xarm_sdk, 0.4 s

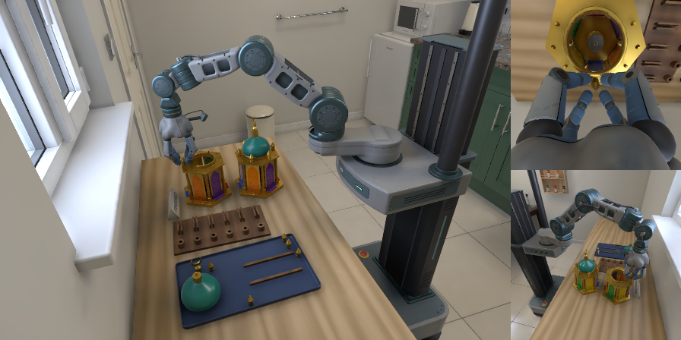R 669 -231 171, 0 0 -100, 71 70 0, 28, tips 0 -25 157, 24 0 157, 0 22 157, -22 0 158. Base. Camera 665 800 730, -20 -82 -54, -96 28 -7
arm.set_servo_cartesian([668.5, -231.0, 171.3, -180.0, 0.0, 134.5])
arm.set_gripper_position(148)
arm.move_thumb(0.0, -25.0, 157.4)
arm.move_index(24.0, 0.0, 156.9)
arm.move_middle(0.0, 22.0, 157.3)
arm.move_ring(-22.2, 0.0, 157.6)
base.move(0.0, 0.0, 0.0)

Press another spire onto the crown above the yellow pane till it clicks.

arm.set_servo_cartesian([656.6, -211.4, 203.2, -180.1, 0.2, 135.0])
arm.set_gripper_position(65)
arm.move_thumb(0.0, -23.5, 157.1)
arm.move_index(20.3, 0.0, 156.4)
arm.move_middle(0.0, 18.4, 156.3)
arm.move_ring(-18.0, 0.0, 156.6)
